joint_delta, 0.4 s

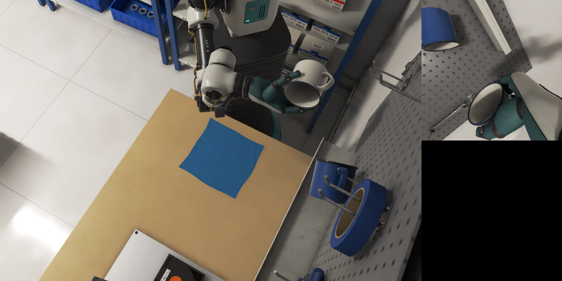R joints 66 10 107 70 -77 158, 557 -79 735, 22 71 67, 54 49 -69, 74, tips 15 2 125, 21 90 126, 4 92 125, -13 91 122, -28 90 109. Torso joints 448. Camera 962 -423 1543, -39 11 -92, 28 96 0

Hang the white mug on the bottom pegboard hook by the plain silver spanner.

R580432431523487530485t501532498i500481500m500493500r501495500l500499500
